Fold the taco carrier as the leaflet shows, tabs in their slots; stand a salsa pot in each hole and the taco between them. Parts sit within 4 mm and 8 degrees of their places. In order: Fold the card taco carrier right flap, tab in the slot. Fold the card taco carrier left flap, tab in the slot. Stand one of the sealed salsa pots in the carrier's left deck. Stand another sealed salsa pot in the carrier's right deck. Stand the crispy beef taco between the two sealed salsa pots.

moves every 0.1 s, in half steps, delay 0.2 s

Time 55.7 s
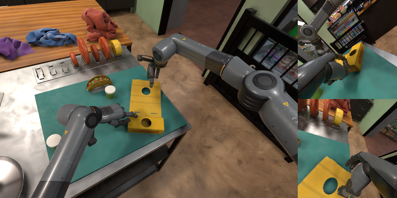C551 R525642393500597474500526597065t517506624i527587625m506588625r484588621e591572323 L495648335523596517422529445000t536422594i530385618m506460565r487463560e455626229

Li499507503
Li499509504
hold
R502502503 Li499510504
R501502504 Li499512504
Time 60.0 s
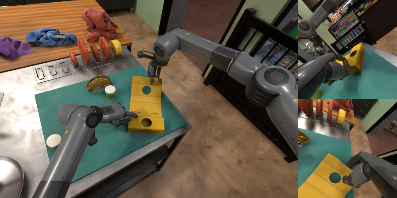C551 R525636386500594467499533594020t517538624i526576625m506573625r485579620e595567324 L496648335524595518422530445000t536422594i529390621m506460565r487463560e456626229

Rt500503500 Li498518505
Rt500501500i500498499 Li498518504
Rt501506498i499493499m500496499r500499500
Rt502515493i499488498m500493498r500498500
Rt503524488i499484497m500490497r500496500
Rt503520489i499487496
R498502501502500499500t502513493i499489497m500494498r500496500
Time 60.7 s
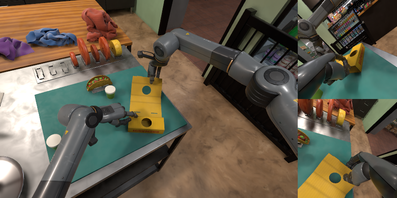C551 R525636386500594467499533594002t518550620i525568624m506569624r485578621e595567324 L496648335524595518422530445000t536422594i530390621m506460565r487463560e456626229

R497506502512500499500r500497500
R498510501524500500500t502511494i499489497r500496500
R499512498530500501500t502512494m500494498r500497500
R498510497527500501500i499488496r500497500
R498510497520500501500m500493498r500497500e504476499
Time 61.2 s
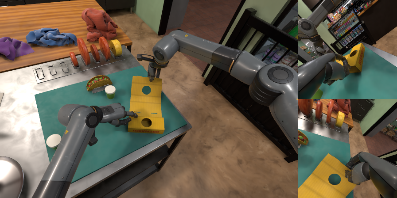C551 R525637386500598479499521598000t518555618i525566624m506567623r485572621e599563324 L496648335524595518422530445000t536422594i530390621m506460565r487463560e456626229

R498510497513500498500r500497500
R497508499506500498500
Ri499487496r500496499
hold
hold
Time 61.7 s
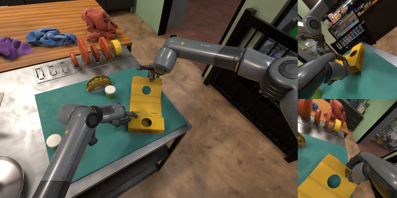C551 R525638386500600493499507600000t518555618i525567624m506567624r485570621e600560323 L496648335524595518422530445000t536422594i530390621m506460565r487463560e456626229

R498512501514500500500 L499526491496490505500
R498518504529500500500 L501530487498480501500
R498522501535500498500 L501530484500478500500
R498526501535500498500 L503530486500478500500
R498530501536500499500 L504530488500478500500
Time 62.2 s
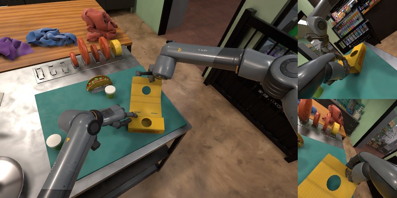C551 R525640387500599511499489599000t518555618i525567624m506567624r485570621e599557323 L497648333526594523430535438000t536422594i530390620m506460565r487463560e457629223

R497530499536500499500 L505530487500478500500
R498530497536500499500 L506530488500478500500
R498532497536500499500 L505530489500480500500
R498534494536500499500 L504528492499488503500t500501501i498519505
R498534494533502499500
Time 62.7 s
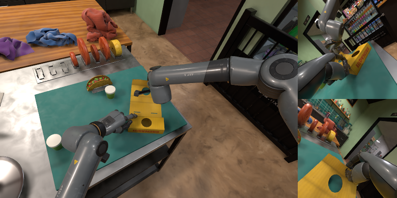C551 R525647387499590543499457590000t518555618i525567624m506567624r485570621e591558322 L498650331526590534446543427000t535421592i530390620m506460565r487463560e462634212

R499522496522502500500 Lt501503503
R498506497 Lt502504504i498519505
R498478494504500499500t503511495m500492497
R499454488504500499500 Lt502504505
R500446476506500498500 Lt502504505
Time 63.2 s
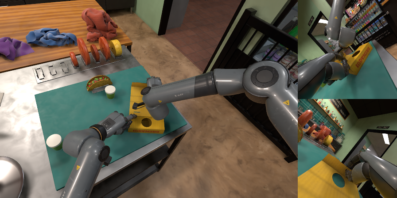C551 R524648386499581558499442581000t518555618i525566624m506567624r485569621e586560321 L498650331526590536448544427000t534421592i530390621m506460565r487463560e463634211

R501450466506502498500 Lt502505505
R500460461510502500500 Lt502505505
R500472458513502501500t503513493i499487496m500492497
R500482454513500498500 Lt503505505
R500486454513500498500 Lt503505506
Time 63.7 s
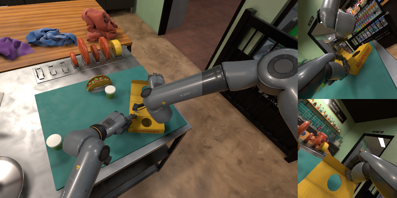C551 R525636377499576565499435576000t518554619i525566624m506567624r485569621e587551319 L498650331526590536448544427000t535422593i529391621m506460565r487463560e462634211

R500484461510502500500
R498480470507502500500 Lt502506506i498517505
R499480474507500500500 Lt502506505
R500486476506500501500 L503528498492498506500
R499490481 Li498516504
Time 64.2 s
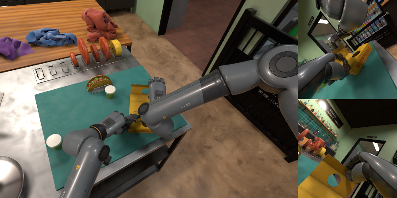C551 R525630367499570571499429570000t518554619i525566624m506567624r485568620e584548316 L499649331526590536447545428000t535423594i529391621m506460565r487463560e462634211

R499492488502502499500 L502530496t502505505
hold
hold
Li499515504
hold
R500502500t503511494i499490497m500494498r500498500
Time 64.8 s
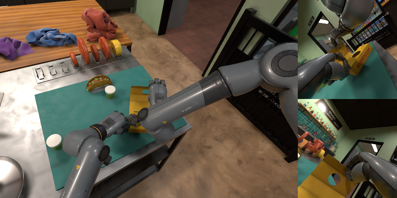C551 R525629364500569573499427569000t518554619i525566624m506567624r485568620e583546316 L499649331526590536448545427000t535423595i529391621m506460565r487463560e462634211

Rt501504498i500497499m500498499r500499500 Li499514503
R500500500t500499500i500501500m500501500r500501500
R500498500t500499500i500501500r500502500
R499496498t500499500i500502500m500502500r500502500
R500492493t500499500i500502500m500503500r500503500 Li499513503
R499488488t500491501i501506500m500506500r499506500
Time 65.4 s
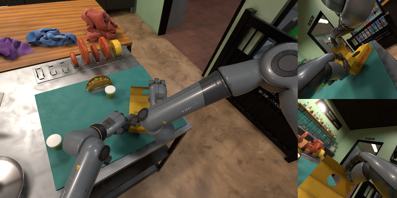C551 R525628363500569573499427569000t518551620i525568624m506568624r485570621e583546316 L499649331526590535448544427000t536422594i529391621m506460565r487463560e462634211

R501476480498500501500t499476503i501512501m500511500r499511500 Lt501505505i499513504
R500466476493500500500t499470503i502517501m500515500r499513500
R499472496482500498500t499468502i502519500m500517500r499516501 Lt501506506
R499486520470500499500t499473501i502517500m500518500r499516500 Li499513504
R501494533463500499500t500478500i501513500m500516500r499514500
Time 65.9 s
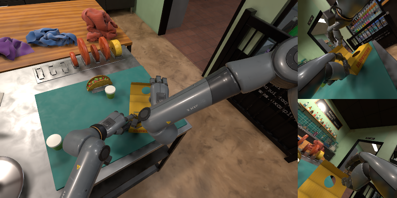C551 R525622359500573568499432573047t517522623i527586625m506585624r484585621e587540314 L499650331526590535448544427000t535422594i529390621m506460565r487463560e463634211

R502496538461498500500i501508500m500509500r499510499 L502526499
R500496539462498502500i500503500m500502500r500504500 L498524501491508508500
R500498539464498501500i500499500m500497500r500499500 L495522506488516511500
R500500539463498499500t500499500i500497500m500496500r500497500 L491520508486520512500t501506506
R500498539461498500500i500496500m500496500r500496500 L491518508486520515500t500503503
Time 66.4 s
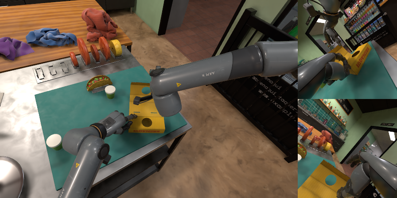C551 R525621367500592540498460592082t517500623i528599625m506598625r483599621e600538316 L498649331526591532443541429000t536425597i530390621m506460565r487463560e460633214

R500498542464500501500i500496500r500496500 L491518508486522515500
R501500540464500501500 L491516508486522515500t499499499
R501500540463498499500 L492516510486520515500t499496496
R500498539464498501500 L494516509486520515500t499495495
R499500534467498501500
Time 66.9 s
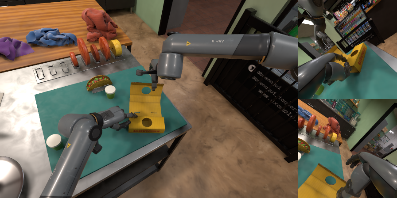C551 R525620375501600506497495600078t517500623i528594625m506595625r483594621e606544320 L496648334525594522428533439000t536427598i530389620m506460565r487463560e456627224

R499502530473498499500 L498522501491504508500
R500504522481500501500
R500502514488500501500 L499522498
R501504509
hold
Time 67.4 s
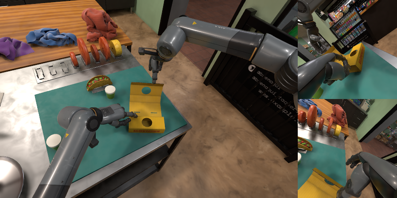C551 R525620381500598483497517598078t517500623i528594625m506594625r483594621e603551322 L496648334524595518424530442000t535423595i530390620m506460565r487463560e455626227

R498502504500500500500 Li499515504
hold
hold
hold
hold
hold
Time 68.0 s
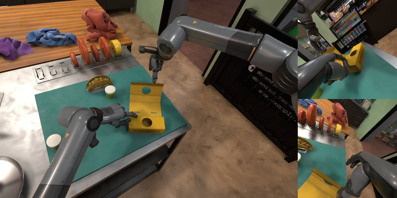C551 R525620381500598482496518598078t517500623i528594625m506594625r483594621e603552322 L496648334524595518424530442000t535423595i530390620m506460565r487463560e455626228

R501504504
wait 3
R497522524494498499500
R494542541487498499500
R495548525487498499500
R498538497493500500500
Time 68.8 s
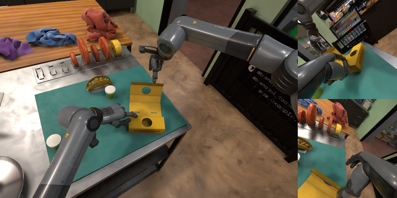C551 R525623384501598479496521598078t517500623i528594625m506594625r483594621e599557323 L496648334524595518424530442000t535423595i530390620m506460565r487463560e455626228

R501528470496500501500
R503524454
R502524450497500499500
R500528451
R501536456497500499500
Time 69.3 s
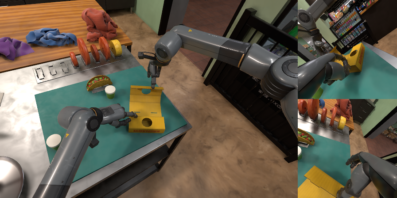C551 R525631378501596474495526596078t517499623i528594625m506594625r483594621e602558323 L496648334524595518424530442000t535423595i530390620m506460565r487463560e455626228

R501542463496500501500
R500546471494500499500
R500546478
R500542486
R500536493
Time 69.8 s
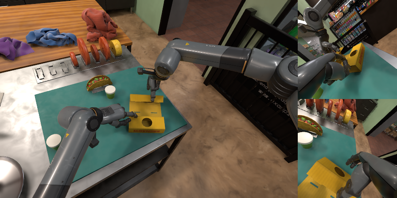C551 R525641367501596471495529595078t517500623i528594625m506594625r483594621e604559324 L496648334524595518424530442000t535423595i530390620m506460565r487463560e455626228

R499522498
R499508503t500500501 Li499514505
hold
hold
hold
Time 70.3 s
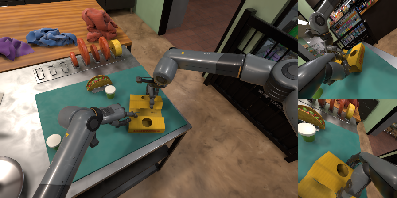C551 R525646365501596470495530595079t517499624i528594625m506594625r483594621e604561324 L496648334524595518424530442000t535423595i530389621m506460565r487463560e455626228

R499504503503500501500t500498500i500498500m500497500r500497500 Li499514504
R499506503506500501500i499492500m500492500r501492500 Li499513504
R498506501507500500500i499489500m500488500r501488500
R498506501508500502500t500501500i500501500m500501500r500496500 Li499514504
R499506498510500500500t500506501i500503500m500504500
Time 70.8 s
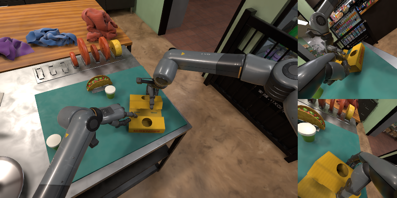C551 R525647365501596473495527596077t517496624i527589625m506589625r484589621e604560324 L496648334524595518424530442000t535423595i530389621m506460565r487463560e455626227

R501504497510500500500t501508501i500503500m500505500
R500504493510500500500t501510501i500497500m500499500r500499500
R499502491512500499500t500509501i500496500r500499500e494476495 Li499514504
R498500487517500500500t500508500i500496500m500497500e491472494 Li499515504
R498498482520500501500t500508500i500494500m500497500
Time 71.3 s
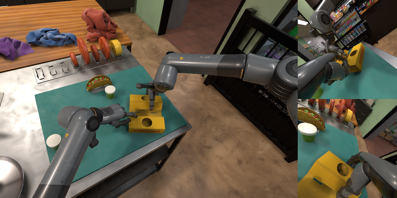C551 R526647364500598483495517598071t517502625i527589625m506590625r484589621e604557323 L496648334524595518424530442000t535423595i530389621m506460565r487463560e455626228

R499500481523500501500t501508500i500493500m500497500r500497500
R498502480522500500500t501509500i499491500m500495500r500496500
R498504482519500499500t500509500i499490500m500495499r500496500
R496506488514500500500t500509499i499490500m500494499r500496500
R496506491510500500500i499490499m500494499r500495500
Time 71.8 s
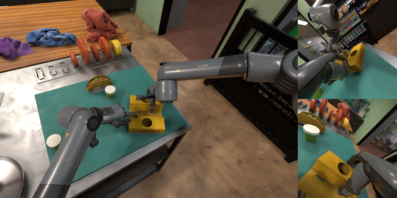C551 R526647361500600502495498600063t517507625i527587625m506587625r484588621e602551322 L496648334524595518424530442000t535423595i530390621m506460565r487463560e455625228

R497504492t501508499i499490499m500493499
Rt501509499i499488499m500492499r500495500
R498504497500500500500r500496500
Rm500494500r500496500
Rt501504500i500494500m500496500r500496500
